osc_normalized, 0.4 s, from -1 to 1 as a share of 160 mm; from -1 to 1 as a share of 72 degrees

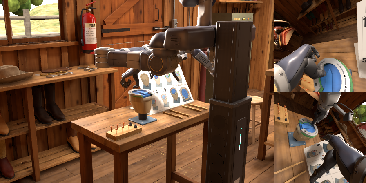R 405 -166 1012, 14 0 -99, 71 70 10, 96, tips 15 -32 111, 21 125 111, 4 125 113, -13 125 109, -29 121 88. L 489 29 977, -3 -3 -100, -85 -53 4, 17, tips 17 -24 107, 17 -69 108, 6 -44 74, -10 -41 65, -21 -40 59. Base. Camera -748 1137 1394, 71 -66 -25, -69 -73 -1

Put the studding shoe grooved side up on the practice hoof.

[-0.001, 0.001, 0.001, 0.000, 0.000, 0.000, -1.00, 0.000, 0.000, 0.000, 0.000, 0.000, 0.000, 0.000, 0.000, 0.000, 0.000, 0.000, 0.000, 0.000, 0.000, 0.000, -0.033, 0.183, 0.135, 0.028, -0.082, -0.358, 0.65, 0.000, 0.000, 0.000, 0.000, 0.000, 0.000, 0.000, 0.000, 0.000, 0.000, 0.000, 0.000, 0.000, 0.000, 0.000, 0.000, 0.000, 0.000]
